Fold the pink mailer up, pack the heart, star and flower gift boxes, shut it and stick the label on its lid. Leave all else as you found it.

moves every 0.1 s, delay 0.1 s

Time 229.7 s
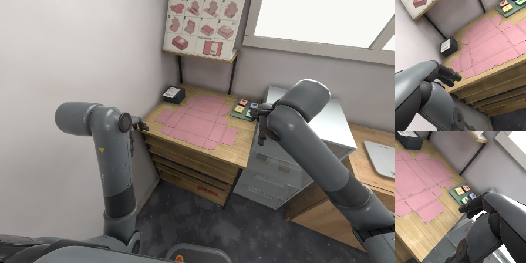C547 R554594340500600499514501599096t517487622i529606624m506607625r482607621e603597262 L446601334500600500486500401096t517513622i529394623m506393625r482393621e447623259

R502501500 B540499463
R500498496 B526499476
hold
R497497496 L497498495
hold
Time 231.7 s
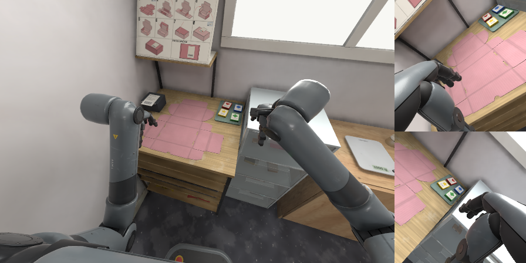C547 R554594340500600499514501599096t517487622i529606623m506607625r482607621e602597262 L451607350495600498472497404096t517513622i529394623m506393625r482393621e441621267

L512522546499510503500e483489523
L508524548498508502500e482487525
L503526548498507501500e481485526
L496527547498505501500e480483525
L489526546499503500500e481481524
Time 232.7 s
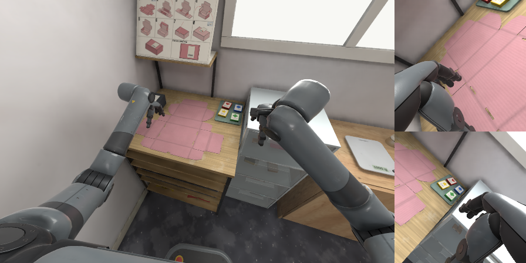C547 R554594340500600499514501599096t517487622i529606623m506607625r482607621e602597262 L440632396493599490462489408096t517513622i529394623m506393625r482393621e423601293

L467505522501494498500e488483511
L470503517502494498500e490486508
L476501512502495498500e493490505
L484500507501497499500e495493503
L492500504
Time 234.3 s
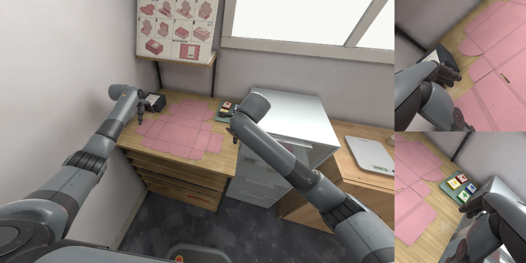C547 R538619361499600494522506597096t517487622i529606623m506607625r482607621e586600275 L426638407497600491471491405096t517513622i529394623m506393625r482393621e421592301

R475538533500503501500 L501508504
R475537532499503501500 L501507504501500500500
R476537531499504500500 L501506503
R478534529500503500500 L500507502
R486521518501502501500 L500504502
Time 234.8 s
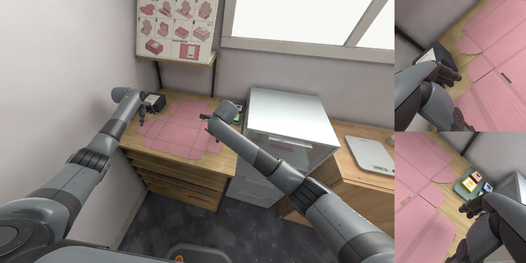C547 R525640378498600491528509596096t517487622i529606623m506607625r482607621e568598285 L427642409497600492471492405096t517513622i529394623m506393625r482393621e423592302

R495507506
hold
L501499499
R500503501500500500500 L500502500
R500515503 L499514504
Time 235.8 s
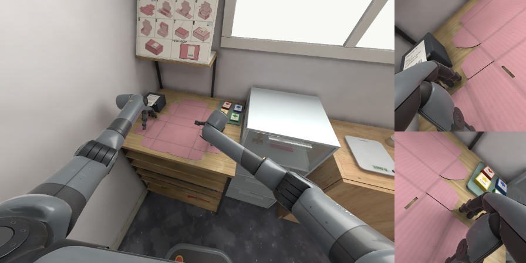C547 R522653384498600494529507595096t517487622i529606623m506608624r482607621e564599287 L427652413498600494471493404096t517513622i529394623m506393624r482393621e428588307

R500510501
hold
R500509499m500499502 L500509498
R496506494 L500505492
R493503490m500498502 L501502486
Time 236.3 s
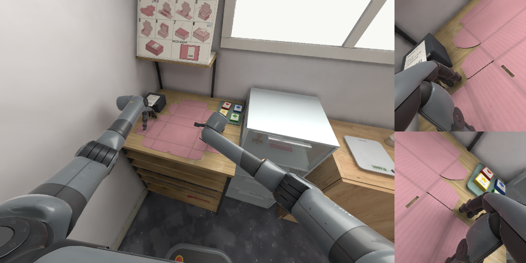C547 R522653383498600495529505595096t517487622i529606623m506609624r482607621e565599286 L427653412498600495471494404096t517513622i529394623m506392624r482393621e426591305

R493503490m500495502 L500501488m500503502
R495503490m500492502 L498501490m500504502
R493503483m500491502 L494502483m500505502
R490503474497501501500m500490502 L490503475498501500500m500505501
R489504468m500490502 L489503471m500505501
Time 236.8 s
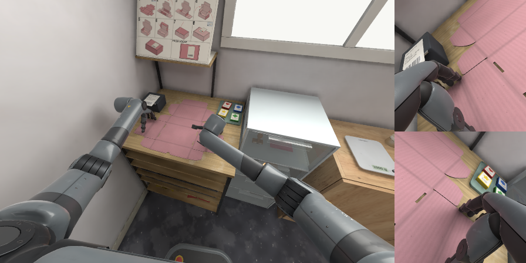C547 R518652375498600494529506595096t517487622i529607623m506611624r482607621e566603281 L425652404497600494471493404096t517513622i529393623m506390625r482393621e420599294

R489504466498502501500m500491502 L490503472498502500500m500505501
R489505465498503501500m500491502e506512485 L491503474498503500500m500505501
R489505465497503500500 L491503474498503500500m500505501
R489505465497503500500 L491503474498503500500
R488505464497503501500 L491503474498503500500m500505501
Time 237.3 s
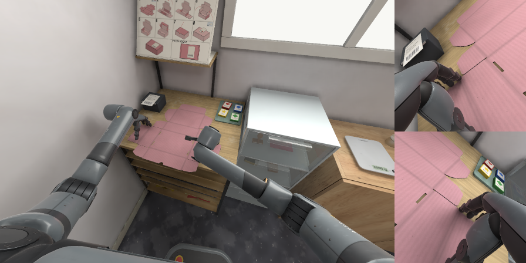C547 R512652358498600495534506594096t517487622i529606623m506607625r482607621e569609272 L421652390497600494467494406096t517513622i529394623m506392625r482393621e412605281

R487505463497504501500 L491503475498503500500
R488505465497504501500 L493503477497504500500
R492505475 L495503484
R496502487 L497501492498501501500m500504500
R499488496e500497505 L499487498
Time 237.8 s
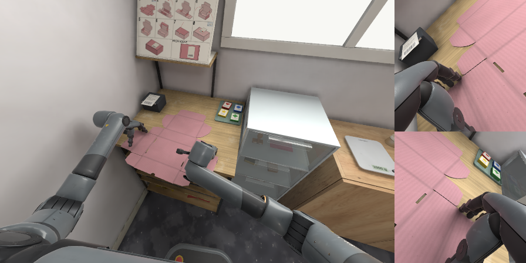C547 R507652343497600495538506592096t517487622i529606623m506607625r482607621e569614265 L417652381497600494462493408096t517513622i529394623m506393625r482393621e408608274

R499475499498500500500 L504473502498500500500
R490479488504497500500m500502499 L521477505496500500500m500499500
R480495473510493499500m500506499 L538493505494500500500m500497500
R476503465513491499500m500506499 L546500506493499500500m500497500
R476505465514490499500 L547502507493499500500
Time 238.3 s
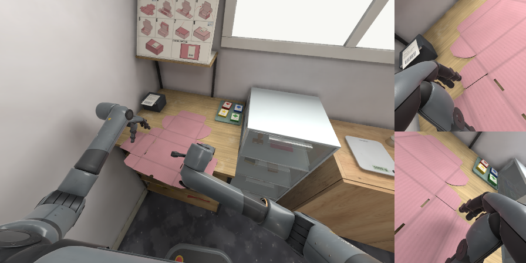C547 R501645335498600503532497595096t517487622i529606623m506605625r482607621e571615262 L429645382497599487462487409096t517513622i529394623m506395625r482393621e412606280

R475505465513490499500e507504488 L547503507493500500500
R475506465513491499500e505502491 L546503506493500500500
R475506465514491499500e502503492 L546502506494499499500
R475506465513490499500e500503493 L544502506494499499500
R475506466513490499500e497503494 L528501504
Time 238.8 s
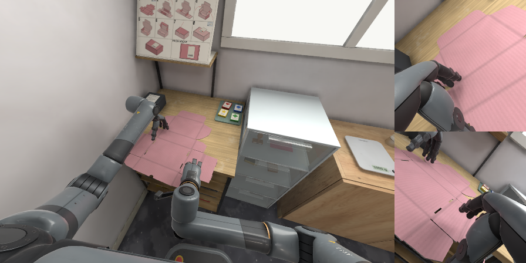C547 R488647317498596529515471595096t517487622i529606623m506607625r482607621e573617257 L454646385498596474463475411096t517513622i529394623m506394625r482393621e425604292

R477505468512491499500e495503496 L509500501
R486503480508495500500
R495501493503498500500 L498500499500500500500
hold
R501501501499500500500 L501500501
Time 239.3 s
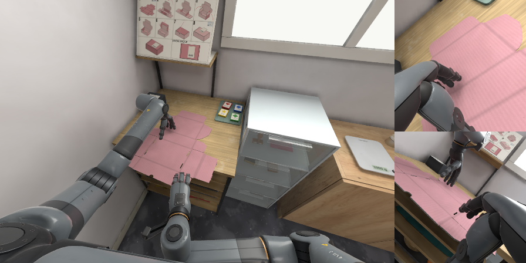C547 R480649306495590543504457590096t517487622i529606623m506607625r482607621e571618256 L458646385498596471463473411096t517513622i529394623m506394625r482393621e426604293

hold
Lt517491502i501494497m500496499
Lt548462498i502483491m500488497r499493497
Lt559432480i504468478m500474492r498479491
Lt537413460i504469477m500463482r497475487
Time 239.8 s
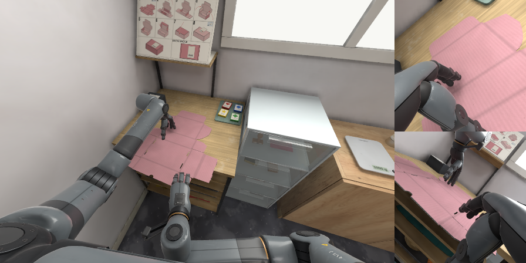C547 R480649306495590543505458590096t517487622i529606623m506607625r482607621e571618256 L458646385498596471463473411090t552491623i530385619m506385623r482388619e426603293

Lt495420456r497475482
Li501493493m500484488
Lt483480489i500497496r499494494
Lt491497500i499508508m500505504r500501501
Lt495511508i496537525m500539519r502521515
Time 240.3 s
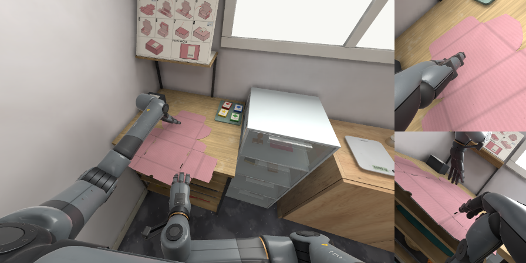C547 R480649306495590542505458591096t517487622i529606623m506607625r482607621e571618255 L458646385498596471463473411028t563400576i533360600m506350605r479360601e426603293

Lt489526512i493569526m500587506r507571514
Lt479538509i492578513m500592469r508593480
Lt468544498m500559452r505570453
Lm500519465r501527455
Lt486515495i499506498
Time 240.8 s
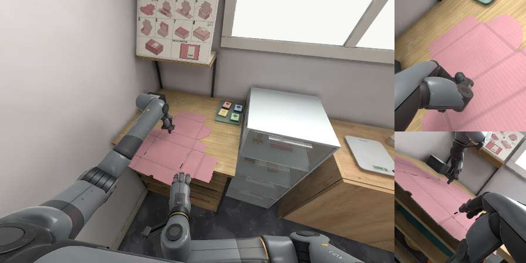C547 R480649307495590542505458591096t517487622i529606623m506607625r482607621e571618255 L458646385498596471463473411000t536444587i524452624m506455582r487459580e426603293

Lt490506496i500497500m500501496r500500492
R498500498501499500500 L500501500t492504496i501494502
R489505490506495500500 L500507501t492506497i501492503
R479510482511491500500 L501514501t493505496i501490504
R475514479513490500500 L501516501500501500500t493505497
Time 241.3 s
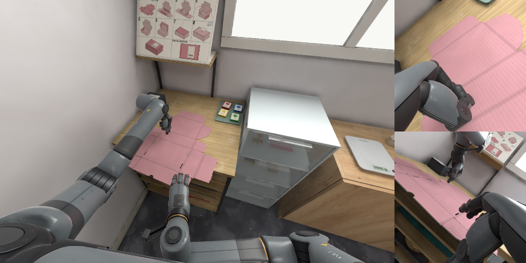C547 R477650304493588548500452588096t517487622i529606623m506607625r482607621e570618256 L458648385498596471463473411000t535453585i523465618m506456575r487460567e427604293

R475519480514490500500 L500515501t494505496i501488505
R479532489513492500500e482501503 L500514500t494505497i501487505
R484542501511496501500e477502503 L500513500t495506496
R490544511508498502500e476502501 L500508500i501486506
R495539518506499501500 Lt496506497i501485506
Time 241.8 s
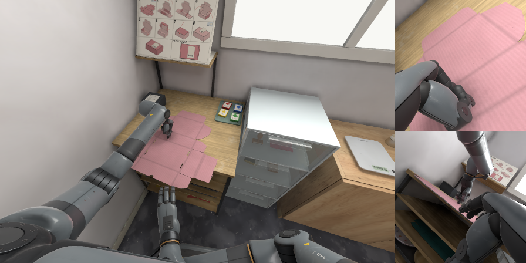C547 R465666300486574566490432573096t517487622i529606623m506607625r482607621e558620257 L459655386497596472462473411000t535454585i522466618m506456575r487460567e428604293

R503524529 Lt495507497i501483506
R510506535 Lt495508496i502481507
R513486528500500500500 Li502480508
R512472517 Lt495506496i502478508
R509463510m500500499e523491513 Li502477509
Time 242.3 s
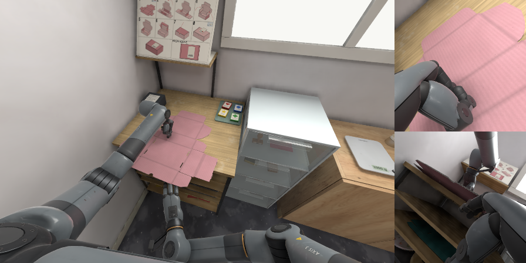C547 R468670313485571569490429570096t517487622i529606623m506607625r482607621e561617261 L459655386497596472462473411000t535456585i522466618m506456575r487460567e428604293

R507460508e520491513 Lt495505496i502475509
R505459508m500501499e517492511 Li502473510
R505460510e514492509 Lt495504497i502471510
R506461513m500502500e513490510 Lt495505496i503470511
R507463516m500503500e513490511 Li503468511
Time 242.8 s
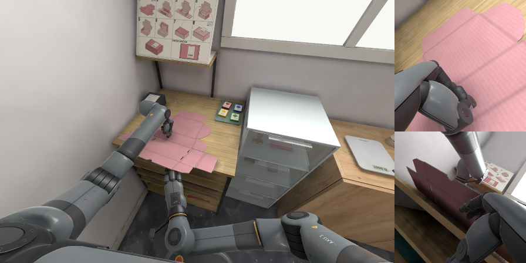C547 R472650317485571569490430570096t517487622i529606623m506606625r482607621e569613266 L459655386497596472462473411000t536456585i522467618m506456575r487460567e428604293

R507465519e512490511 Lt496506496i503467511
R508469522e511489510 Lt497503496i503467510
R508473524m500499500e511489510 Lt498501499i503468508
R507481521r500502499e508492508 Lt498500499
R499504501500500500500r500503499e500501500 Lt497500499
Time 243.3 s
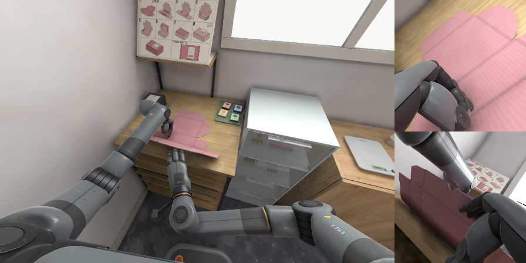C547 R476631329485571569490429570096t517487622i529606623m506608625r482605622e576607274 L459653387497596472462473411000t531459581i523458622m506456575r487460567e428604294

R490528481e490511490 Lt498499499
R487542473r500503499e485515485 Lt498499499
R489544474e485515485 Lt498498499i503470507
R492537469497500500500e488514483 Lt498498499
R494527462495500499500e492513481 Lt497498499
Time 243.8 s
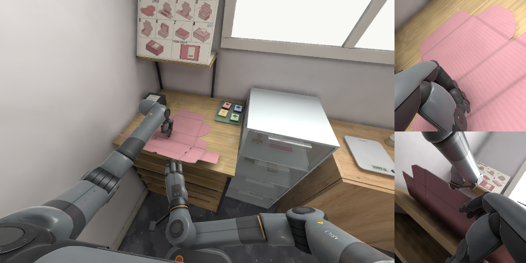C547 R472647317485570569490429570096t517487622i529606623m506607625r482608621e569614267 L459653387497596472462473411000t527458581i523456622m506456575r487460567e428604294

R495516455494500499500r500499500e495511479 Li503468507
R496508455494500499500e497510480 Li503466507
R498504472r500499501 L499512500t499499500i503466507
R499502492 Lt499499500i503471507
R500501503498500500500 Li503467507
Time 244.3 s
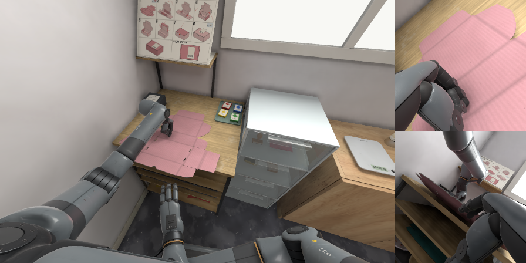C547 R470653297486576564489435575096t517487622i529606623m506607625r482607621e568618259 L459653387497596472462473411000t524456581i523454622m506456575r487460567e428604294

Li503468507
Li503469507
Li503470507
Li502472507
R499502503 Li502473507
R499502505 Li502474507
